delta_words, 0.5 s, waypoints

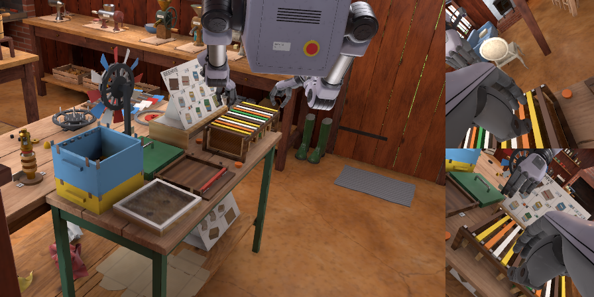R 317 686 1838, -14 99 4, -95 -15 27, 23, tips 15 28 124, 22 66 125, 5 66 125, -11 40 66, -27 37 59. L 66 696 1815, 2 100 -1, -96 2 28, 24, tips 15 -27 124, 22 -66 126, 5 -66 126, -11 -40 66, -27 -38 59. Base. Camera 962, 4 46 89, 100 -8 0

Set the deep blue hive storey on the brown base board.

R right 0 tipaway 0 open 1t500500500i500500500m500500500r500500500l500499500 L right 0 close 1t500500500i500500500m500500500r500500500l500500499 B505504539
